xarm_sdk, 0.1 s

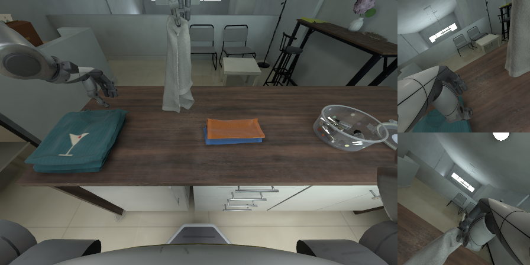R 630 62 1312, 39 0 -92, 92 1 39, 1, tips 16 34 134, 25 51 135, 7 52 136, -11 51 132. L 551 332 1091, 8 -15 -99, -100 -1 -8, 42, tips 14 -22 134, 25 -80 135, 7 -80 135, -11 -80 131. Base. Head 0 49. Camera 133 2 1380, 66 0 -75, 0 -100 0
right.set_servo_cartesian([630.0, 61.6, 1312.4, 157.2, 0.1, 90.7])
right.set_gripper_position(10)
right.move_thumb(15.9, 34.2, 133.7)
right.move_index(25.4, 51.1, 134.8)
right.move_middle(6.7, 52.1, 135.8)
right.move_ring(-11.3, 51.4, 131.8)
left.set_servo_cartesian([550.8, 332.1, 1091.1, -175.6, -8.7, -90.1])
left.set_gripper_position(344)
left.move_thumb(13.8, -21.6, 133.9)
left.move_index(24.9, -79.9, 135.4)
left.move_middle(6.6, -79.6, 134.9)
left.move_ring(-11.2, -80.3, 130.9)
base.move(0.0, 0.0, 0.0)
head.move(0.0, 48.7)

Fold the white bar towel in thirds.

right.set_servo_cartesian([630.0, 61.6, 1312.6, 157.2, 0.1, 90.8])
right.set_gripper_position(0)
right.move_thumb(20.6, 74.4, 114.4)
right.move_index(17.4, 29.3, 122.9)
right.move_middle(5.3, 39.5, 128.3)
right.move_ring(-11.3, 51.3, 131.8)
left.set_servo_cartesian([550.8, 332.1, 1091.2, -175.5, -8.7, -90.1])
left.set_gripper_position(343)
left.move_thumb(13.5, -20.9, 133.9)
left.move_index(24.3, -80.0, 135.0)
left.move_middle(6.6, -80.4, 135.0)
left.move_ring(-11.2, -80.3, 130.8)
head.move(0.1, 48.6)
